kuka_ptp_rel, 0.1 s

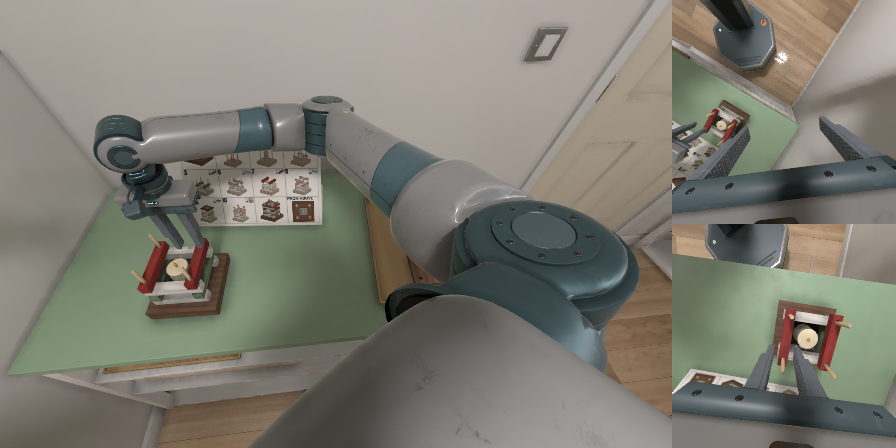R joints 76 26 -77 98 78 -97 111, 609 -90 967, 0 1 -100, 66 75 1, 35. L joints 101 47 -70 102 -76 115 -121, 562 291 1240, 0 0 -100, 0 100 0, 128. Torso joints 765. Base. Head -46 50. Camera 110 -54 1485, 44 -46 -77, -72 -70 0

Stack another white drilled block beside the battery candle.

R: PTP_REL {A1 -0.04, A2 2.93, A3 -0.37, A4 2.58, A5 0.51, A6 0.58, A7 -3.05}
